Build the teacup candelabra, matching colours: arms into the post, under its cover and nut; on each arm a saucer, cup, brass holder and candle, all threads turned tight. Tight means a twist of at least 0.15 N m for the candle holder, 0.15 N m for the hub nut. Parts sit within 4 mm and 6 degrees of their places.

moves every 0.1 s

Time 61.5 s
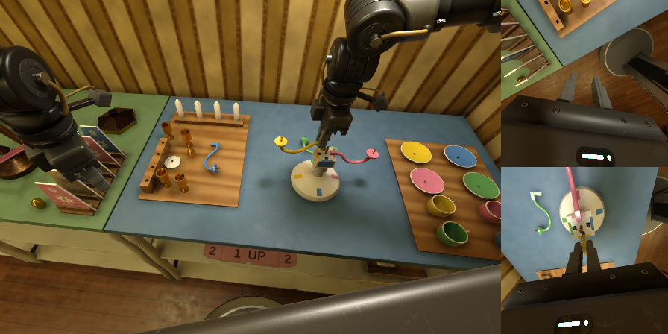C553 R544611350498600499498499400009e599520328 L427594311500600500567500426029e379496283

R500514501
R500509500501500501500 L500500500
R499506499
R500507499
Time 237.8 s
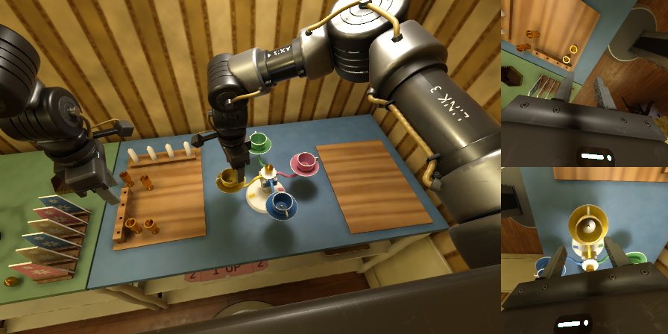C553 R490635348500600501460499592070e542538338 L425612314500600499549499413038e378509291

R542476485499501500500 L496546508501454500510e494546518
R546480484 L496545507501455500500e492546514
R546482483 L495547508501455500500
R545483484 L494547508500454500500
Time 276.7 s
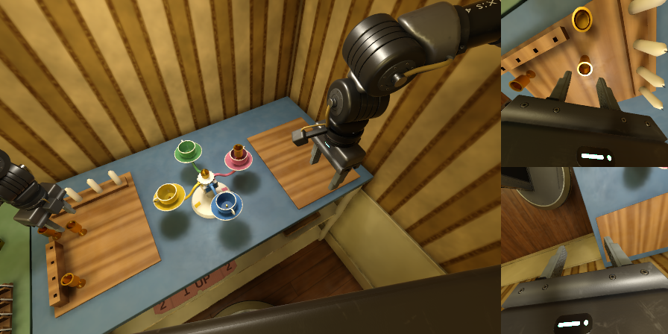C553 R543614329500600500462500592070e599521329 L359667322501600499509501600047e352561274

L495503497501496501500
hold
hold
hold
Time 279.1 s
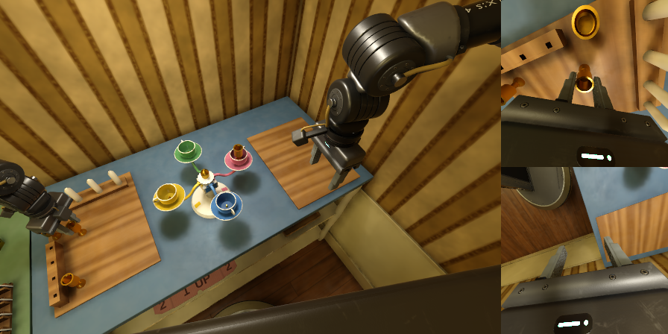C553 R543614329500600500462500592070e599521328 L358676322500600500507500600031e354567275

L501455500500496500500
L501449499499493500500e491471491
L500445500499491499500e492468490
L502446500499490499500
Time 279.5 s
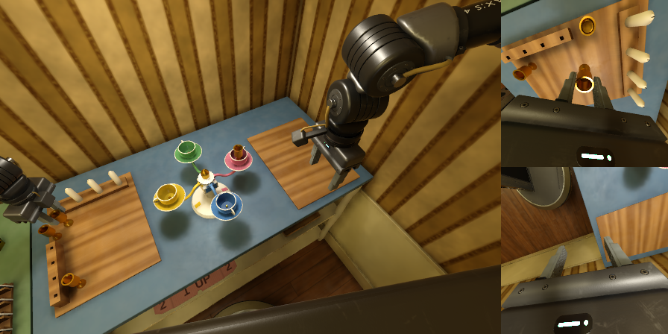C553 R543615329500600500462500592070e599521329 L358656323500600500498500600031e350555271

L508447500500489500500
Re500500499 L517449501500489500500e498474497
L530458502499488500500e504473506
L542468503499487500500e509473514
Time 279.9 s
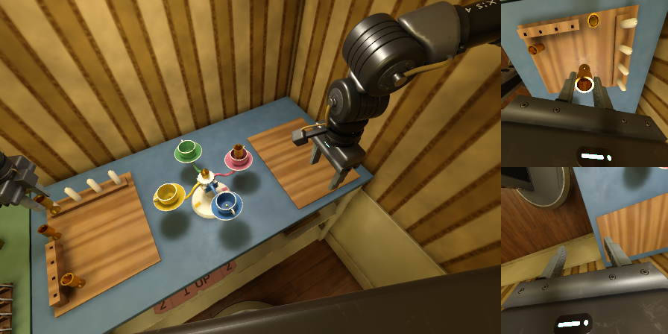C553 R543614329500600500462500592070e599521329 L365635323500600500481500598031e349544269

L550479504499488500500e511480518
L554488504500489499500e514488522
L555495504500489499500e518490527
L554499503500490499500e522490530
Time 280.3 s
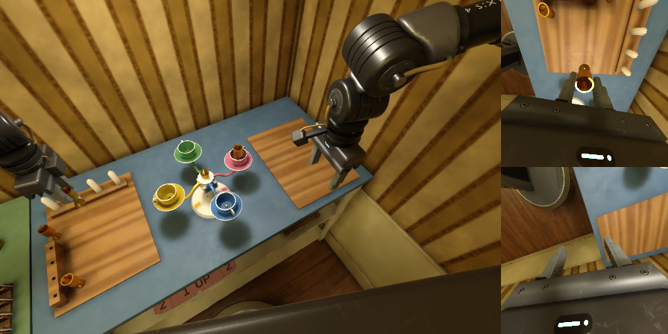C553 R543615329500600500462500592070e598521329 L386629324500600500465500594031e355538278

L555500503499490500500
L555500503500490500500
L555499504500491499500
L555500504500491499500
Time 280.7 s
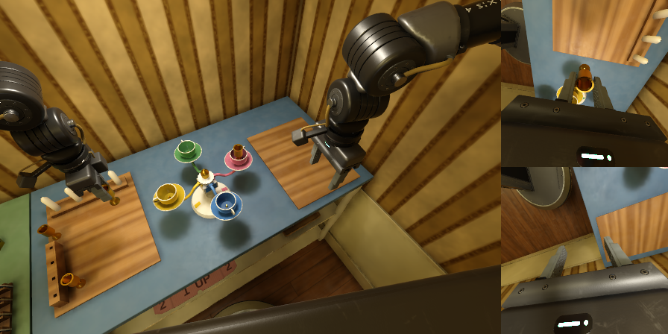C553 R543614329500600500462500592070e598521328 L410629326500600500452500588031e366536291

L554500503500490500500e534499532
L554500503500490500500e537498531
L555499504500490499500e543493530
L556499504500490499500e547490528
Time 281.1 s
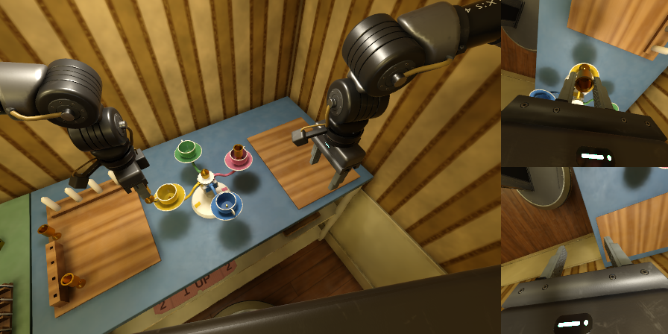C553 R543615329500600500462500592070e599521329 L433629327500600500440500580031e382535305

L554499504500491500500e547492525
L554500503500491500500
L555499503500490500500
L554499503500490500500
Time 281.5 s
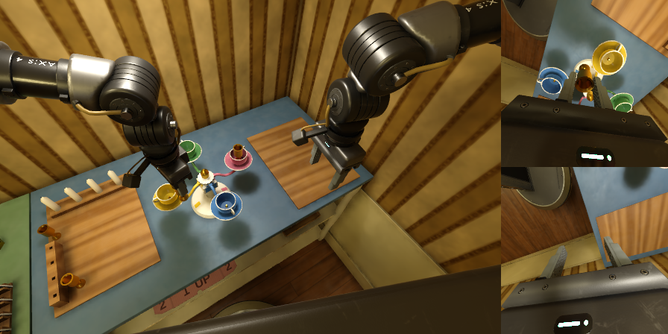C553 R543614329500600500462500592070e598520328 L456629328500600500429500571031e403534315

L553500503500491500500
L553500504500491499500e549503511
L546500503500492499500
L537499502500494500500
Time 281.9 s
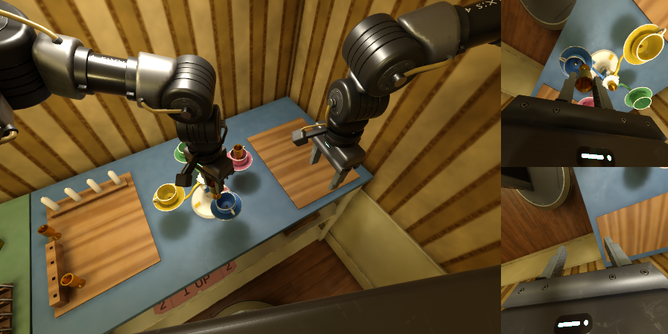C553 R543615329500600500462500592070e598521328 L478629330500600499420500561031e423536319

L520500501501496500500
hold
hold
hold
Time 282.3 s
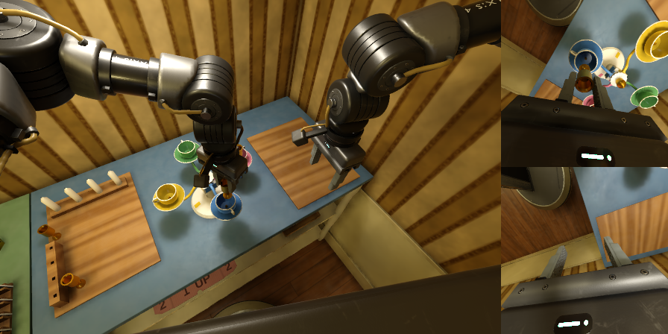C553 R543615329500600500462500592070e598521329 L483629330500600500418500558031e428536320

hold
hold
L498508496500485500500
L495517493500472500500
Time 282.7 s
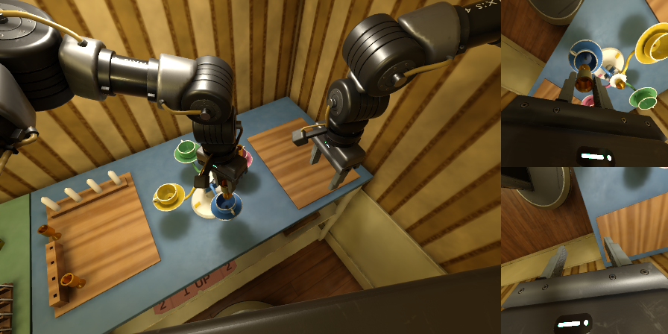C553 R543615329500600500462500592070e598521329 L483630330500600500414500551031e427538320

L495521494500475500500
L497519497500486499500
L500515499500494499500
L501510499
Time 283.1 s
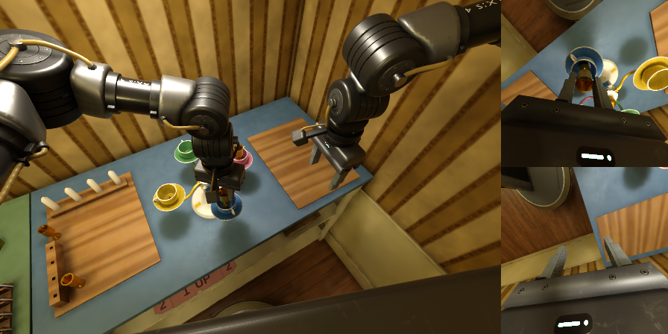C553 R543614329500600500462500592070e599521328 L482638328501600500404501528031e426546321

L501507499
L500505500
L499504500
L499504500
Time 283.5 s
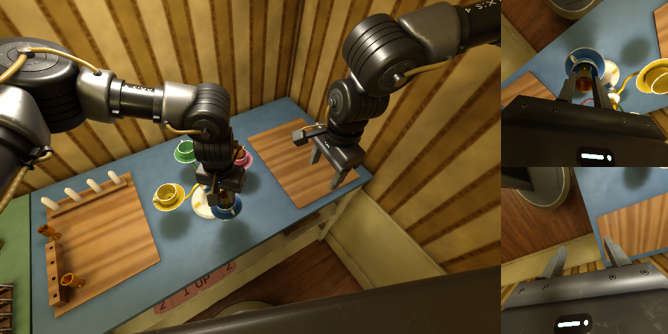C553 R543615329500600500462500592070e598521329 L482641328501600500404501528031e426548321

hold
hold
hold
L500501499
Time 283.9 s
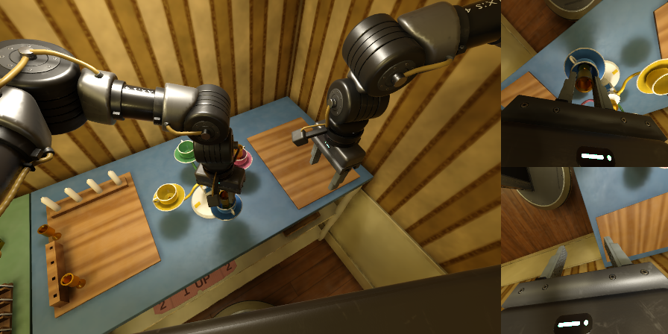C553 R543615329500600500462500592070e598521329 L482641328501600500404501528031e426548321

L500503500500504500500e502499500
L500503500500523500500e504494500
L500501500500543500500
L500501500500554500500
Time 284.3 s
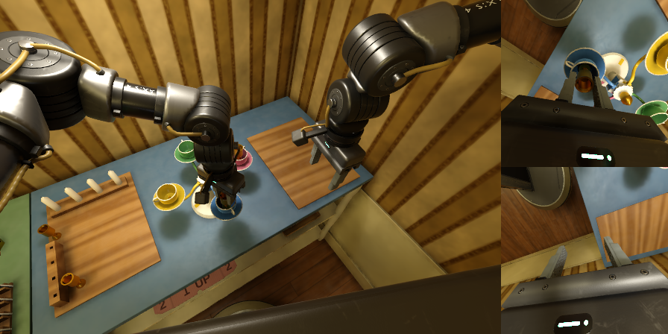C553 R543614329500600500462500592070e599521329 L482642328501600500424501565031e427546321

L500501500500556500500e506487500
L500501500500557500500
L500501500501556500500
L500501500501557500500e507489499
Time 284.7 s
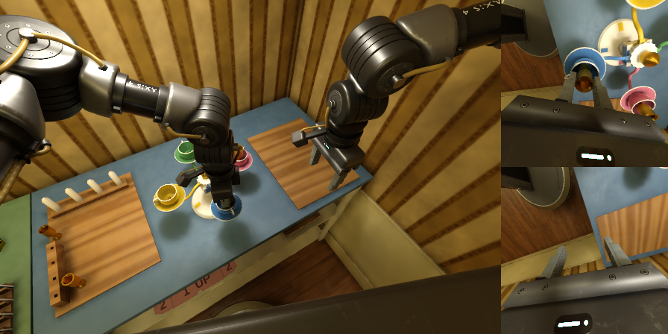C553 R543615329500600500462500592070e598521329 L481643328501600500496500600031e429542321

L500501500500556500500
L500501500501557500500e511485498
L500501500501556500500
L500501500501556500500
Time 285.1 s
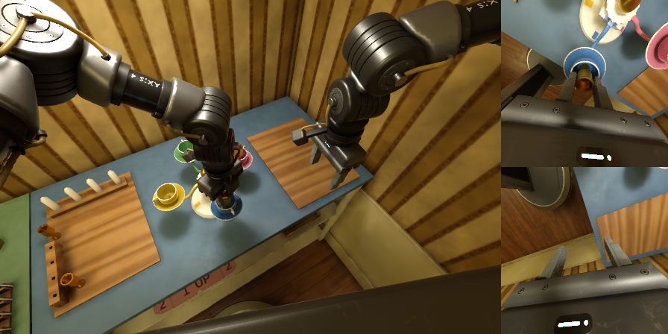C553 R543614329500600500462500592070e598520329 L481642328500600499571500571031e433535320

L500501500501556500500
L500501500500556500500
L500501500500557500500e505494499
L500501500500557500500
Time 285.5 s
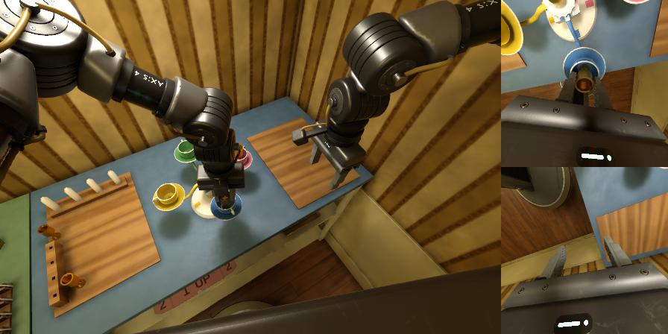C553 R543614329500600500462500592070e598520329 L482642328500600500600500496031e436531319

L500500500500556500500e500500500
L500500500500556499500
L500500499500555499500e496504501
L500500499501556500500
